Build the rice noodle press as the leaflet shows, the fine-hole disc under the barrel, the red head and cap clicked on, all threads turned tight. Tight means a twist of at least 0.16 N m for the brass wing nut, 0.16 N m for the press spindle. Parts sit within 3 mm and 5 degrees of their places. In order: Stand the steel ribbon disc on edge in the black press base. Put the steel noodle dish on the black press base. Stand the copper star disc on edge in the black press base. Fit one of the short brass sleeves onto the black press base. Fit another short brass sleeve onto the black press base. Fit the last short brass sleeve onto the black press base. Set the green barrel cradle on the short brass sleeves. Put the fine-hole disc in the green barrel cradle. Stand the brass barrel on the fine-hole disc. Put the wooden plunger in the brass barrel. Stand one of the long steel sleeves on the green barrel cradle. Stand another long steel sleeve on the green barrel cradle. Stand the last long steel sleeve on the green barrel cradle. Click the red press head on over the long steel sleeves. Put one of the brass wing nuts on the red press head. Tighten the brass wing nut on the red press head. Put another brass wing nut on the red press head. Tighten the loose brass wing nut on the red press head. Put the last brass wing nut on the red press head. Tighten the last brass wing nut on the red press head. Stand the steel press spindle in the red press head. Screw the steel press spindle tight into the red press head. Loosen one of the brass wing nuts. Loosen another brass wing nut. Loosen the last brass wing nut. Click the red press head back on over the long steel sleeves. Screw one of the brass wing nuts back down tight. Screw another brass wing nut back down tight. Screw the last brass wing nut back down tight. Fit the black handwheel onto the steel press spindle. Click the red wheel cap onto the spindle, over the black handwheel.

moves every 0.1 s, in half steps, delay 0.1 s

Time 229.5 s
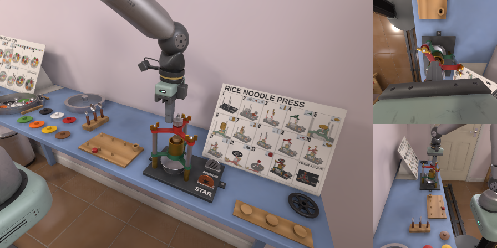C530 R494573375500600500530500595000e425472333

hold
hold
R500500500500500500540
R500500500500500500540
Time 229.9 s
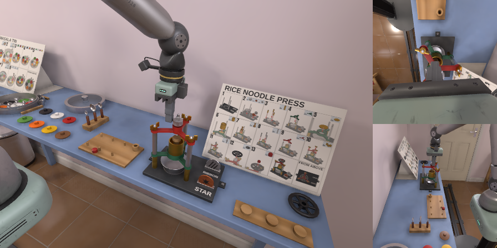C530 R494573375500600500531500595000e426472333

R500500500500500500540
R500500500500500500515
hold
hold
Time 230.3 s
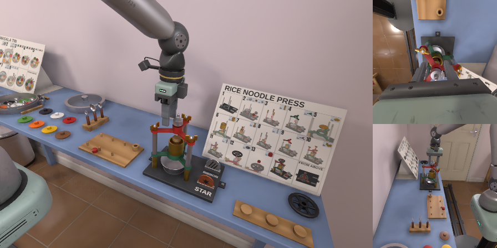C530 R494573375500600500531500595046e426472333

R503500499
R512500496
R521500492
R529500492
R529500492
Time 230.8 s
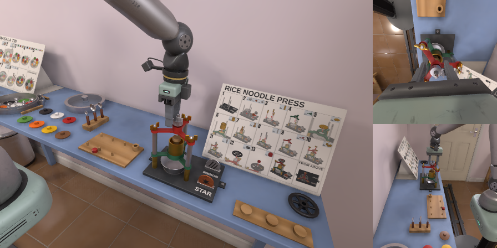C530 R497573374500600500530500595046e427473333

R519500493
R509500496
R503498499
hold
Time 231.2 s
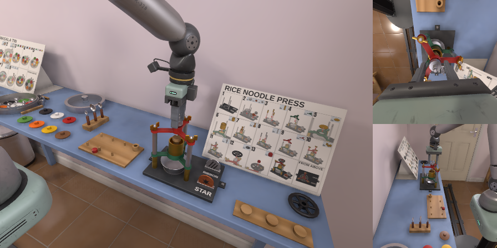C530 R500573373500600500531500595046e430474333

hold
hold
R500500500500500500460
R500500500500500500460
R500500500500500500466
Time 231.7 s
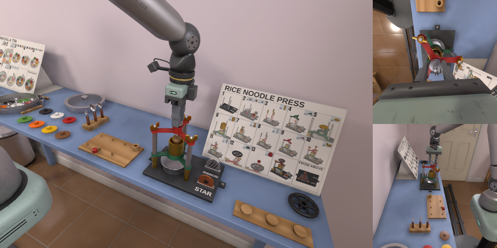C530 R500573374500600500530500595029e430474333

hold
R499500497500508500500
R499500497500546500500
R499502497500588500500
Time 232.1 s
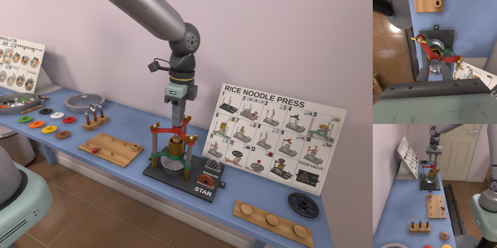C530 R500573374500600500537500593029e430474333

R499502497500608500500e497500510
R499502497500612500500
R499502497500614500500
R499502497499614502500
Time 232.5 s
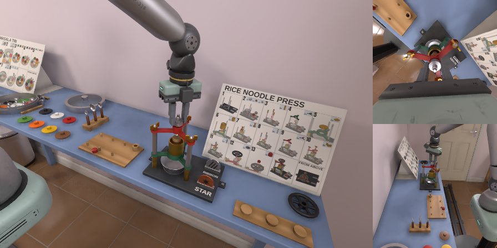C530 R500573374500600500592500538029e429474335

R499502497499612502500
R499502497500612500500
R499502497500614500500
R501502498499614502500
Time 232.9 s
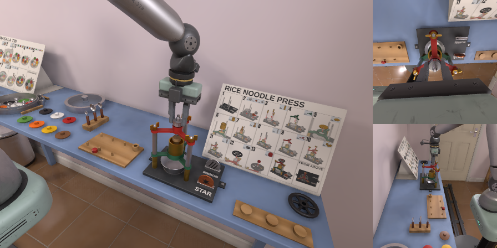C530 R500573374500600500590500456029e427474339

R501502498499612502500
R501502498500612500500
R501502498500612500500
R501502498500612500500
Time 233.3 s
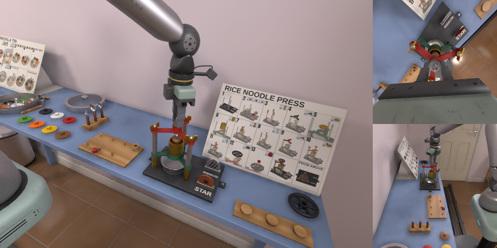C530 R500574374500600500526500403029e426474342

R501502498500612500500
R501502498500612500500
R501502498500612500500
R501502498500612500500
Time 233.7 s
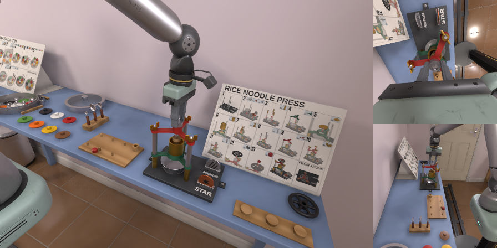C530 R500574374500600500445500416029e425474346

R499502497500614500500
R498502499499616502500e496502514
R498502499500614500500
R500502500498614499500
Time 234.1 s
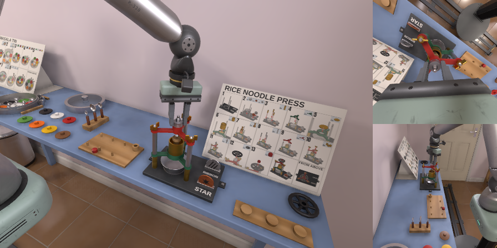C530 R500574373500600500401500486029e423475349

R500502500498614499500
R500504500500606500500
R500502500500568500500
R502502501500526500500
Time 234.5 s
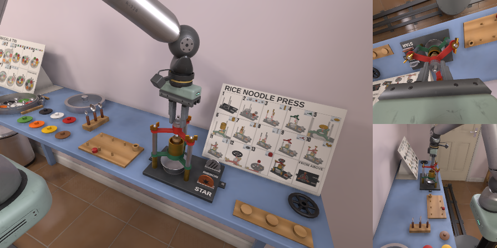C530 R500574373500600500419500559029e422476353

hold
hold
R502502501500502500517
hold
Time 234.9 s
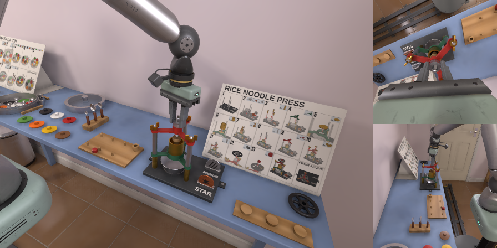C530 R500574373500600500422500563029e421476354

hold
hold
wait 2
R500482500
R500462500
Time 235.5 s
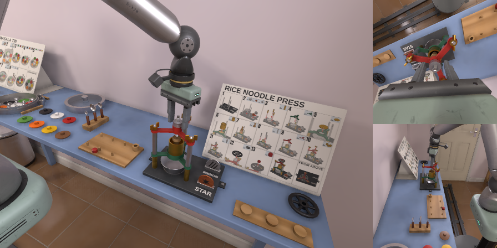C530 R500575373500600500423500563046e422476354

R499444497
R501438498
R501450498500498500500
R505472496498492499504
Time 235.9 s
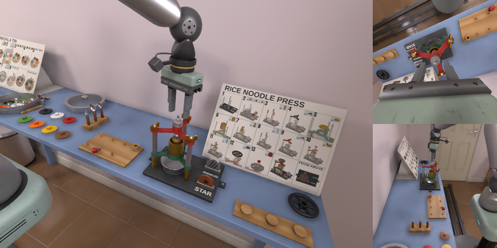C530 R500563373500600500423500563046e418474351

R517492480500468500500
R531508460500444500500
R542526446500428500500
R544540447500424500500
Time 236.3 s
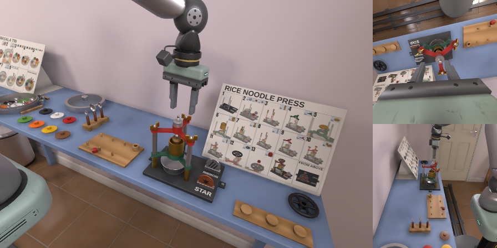C530 R504561368500600500410500543050e420474349

R531554460500444500500
R515560479500470500500
R505554491500488500500
R502542497500496500500
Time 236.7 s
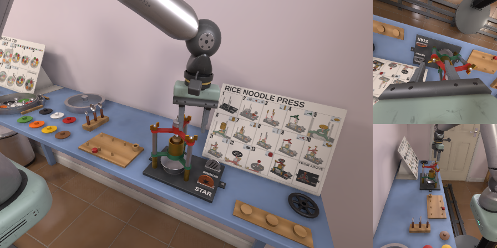C530 R511572360500600500400500503050e428477349

R500524500
R501510503
hold
hold
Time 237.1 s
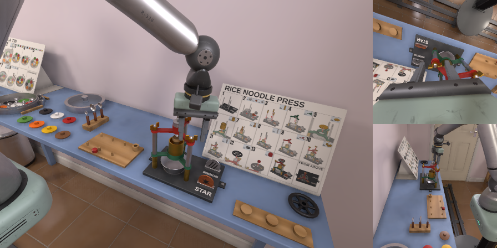C530 R511578360500600500400500501050e431478350

hold
R498500499500500500460
R498500499500500500460
R500500500500500500460
R500500500500500500490
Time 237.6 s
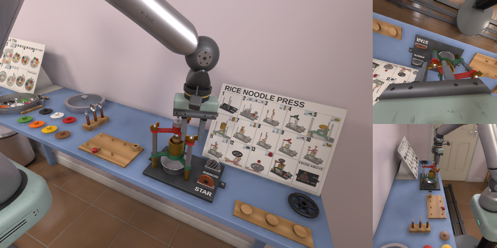C530 R511578360500600500400500501035e431478350

R500500500500492500490
R500500500500478500490
R500500500500466500500
R500500500500464500500
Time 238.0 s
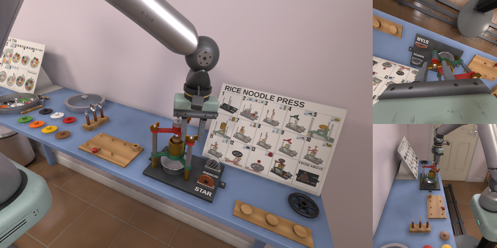C530 R511578360500600500400500494035e431478349

R500500500500454500500
R500500500500434500500
R500500500500422500500
R500500500500418500500
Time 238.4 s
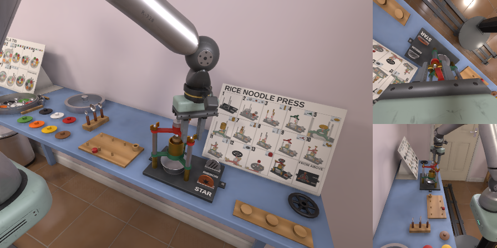C530 R511578360500600500410500457035e431478347

R500500500500418500500
R500500500500418500500
R500500500500438500500
R500500500500470500500
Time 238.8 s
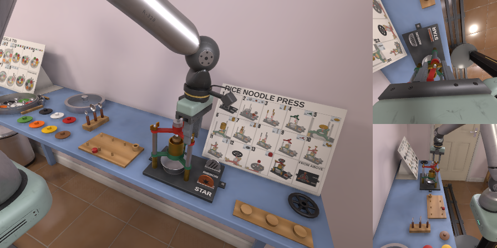C530 R511578360500600500453500412035e432477344

hold
hold
R500500500500500500515
hold
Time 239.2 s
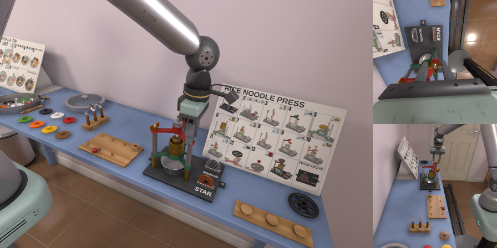C530 R511578360500600500465500406035e433477343

hold
hold
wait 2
R512494496
R524490491
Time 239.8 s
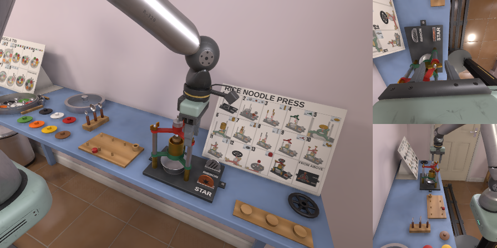C530 R511578360500600500465500406050e433477343

R528490489
R522492490
hold
R504498498
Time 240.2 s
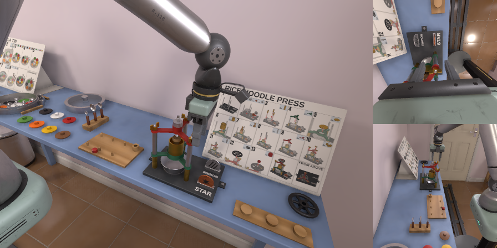C530 R517576357500600500465500406050e436479343

R500500500
R500500500500500500460
R500500500500500500460
R500500500500500500460
R500500500500500500483
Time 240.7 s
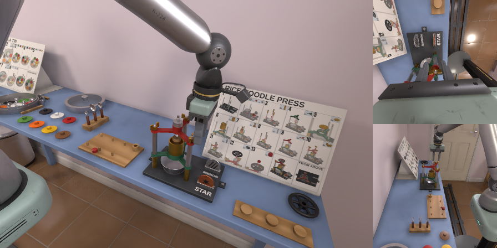C530 R517575357500600500465500406017e436479343

hold
hold
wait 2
R497500524
R489500545
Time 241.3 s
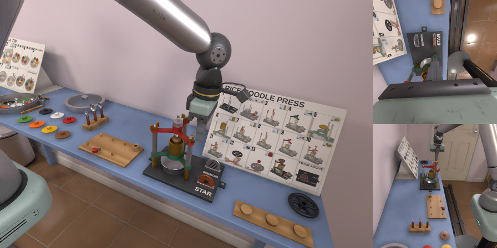C530 R517575357500600500465500406000e436479343

R472502542
R458500523
R451500500
R455500477
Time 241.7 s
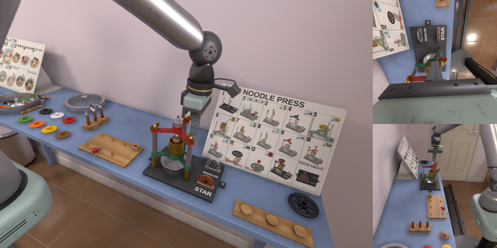C530 R512576365500600500465500406000e432477345

R476498455
R499498448
R526500457
R544500473
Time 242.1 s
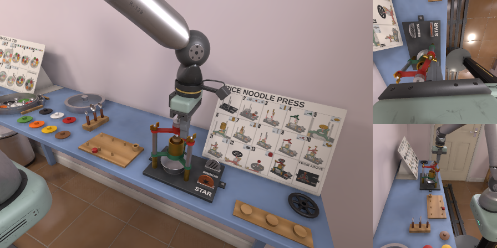C530 R506575358500600501465501406000e428474341

R550500498
R546500521
R526500542
R504500551
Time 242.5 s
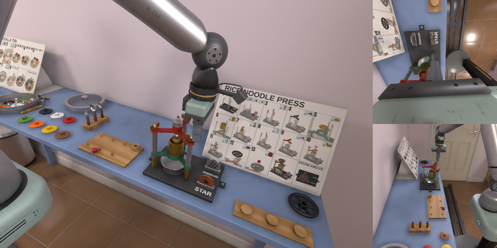C530 R515575356499600500465500406000e435478342

R477500545
R458500531
R450498502
R454498479
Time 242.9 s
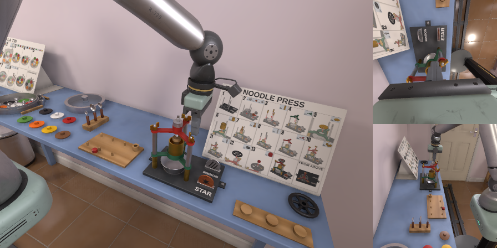C530 R512575365500600500465500406000e433478345

R474498458
R493500449
R521500454
R542500469
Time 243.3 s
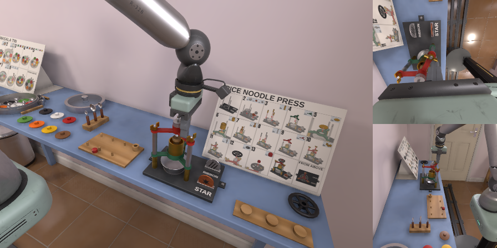C530 R506575358500600500465501406000e427474341

R551500496
R547500519e538522511
R526500542
R507500551
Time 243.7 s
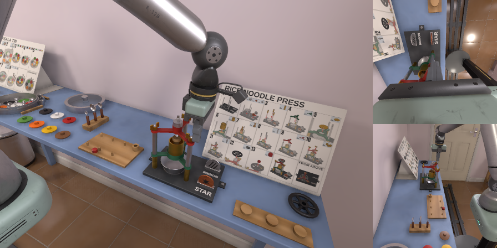C530 R515575356500600500465500406000e435478342

R480498549
R460500532
R450500505
R452500483
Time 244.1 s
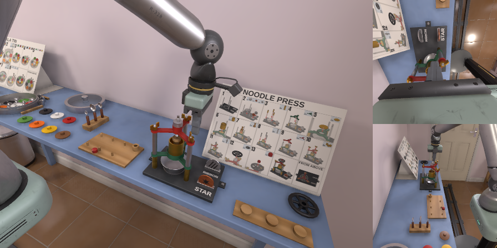C530 R512575365500600500465500406000e433478344

R471498459
R491498450
R519500453
R539500467
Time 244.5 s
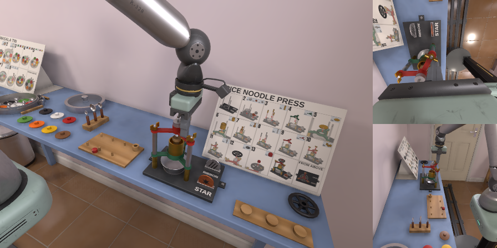C530 R506575358500600500465500406000e427474340

R549500492
R550500514
R531500538
R509500550
